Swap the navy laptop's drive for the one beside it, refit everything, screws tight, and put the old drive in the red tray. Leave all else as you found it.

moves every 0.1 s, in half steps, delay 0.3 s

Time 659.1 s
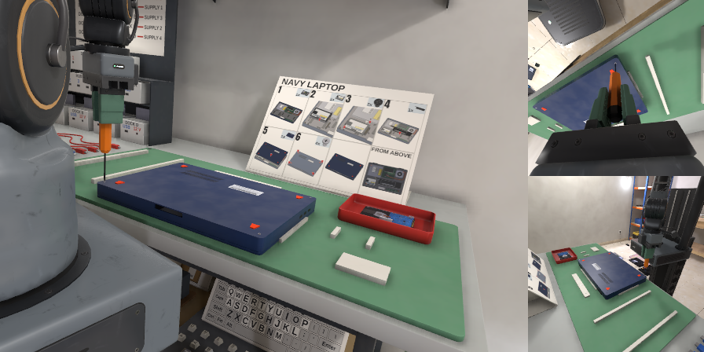C516 R435528407500600500451500587018e445428340

R498506492500624500500
R496506493498624501500
R497506495498624501500
R495506496500616500500
R496506497500576500500
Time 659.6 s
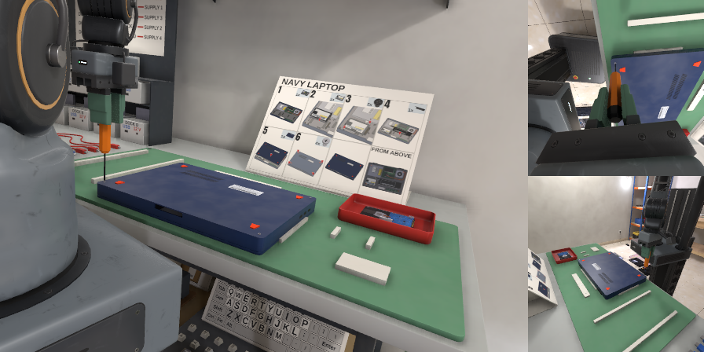C516 R435528405500600500557500582018e445427338

R499506498500530500500
hold
hold
R500500500
R500494500500492500500
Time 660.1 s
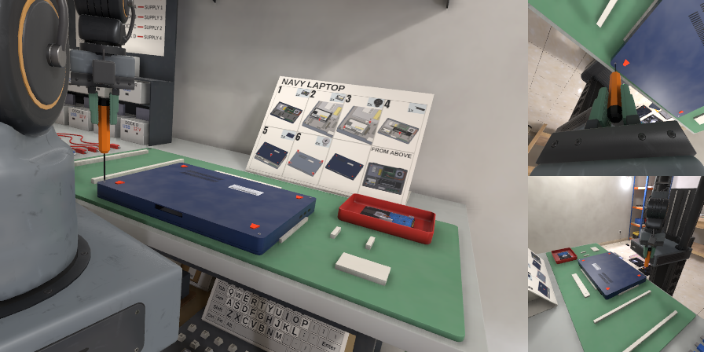C516 R434528405500600500592500540018e445427338

R503492501500450500500
R504494503500406500500
R506500506500382500500
R504500507500378500500
R503500505500378500500
